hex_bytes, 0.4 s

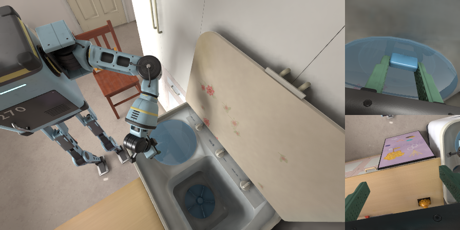R -506 232 187, 0 100 0, 85 0 52, 110. L -106 812 276, 31 93 19, -54 0 84, 40. Camera 1638, -2 86 51, 100 2 0

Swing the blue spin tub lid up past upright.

80080080080080080000071B80068881684B7FFAE7
